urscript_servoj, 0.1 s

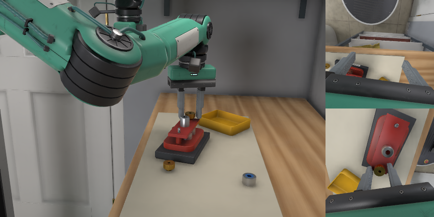R joints 58 8 -81 91 -122 94 147, 495 79 85, 0 0 -100, -92 -39 0, 34. L joints 112 29 -136 144 73 -55 112, 313 151 181, 0 0 -100, 0 100 0, 110. Torso joints 727. Camera 621 -777 382, -21 93 -31, 97 23 1
servoj([1.0044, 0.1322, -1.4067, 1.5952, -2.1334, 1.6475, 2.5673]) # right
rq_move(176) # right
servoj([1.9629, 0.5107, -2.3652, 2.5165, 1.2787, -0.9531, 1.9614]) # left
rq_move(0) # left
set_torso([0.727])

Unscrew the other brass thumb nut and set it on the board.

servoj([0.9734, 0.1248, -1.3697, 1.5930, -2.1651, 1.6755, 2.7925]) # right
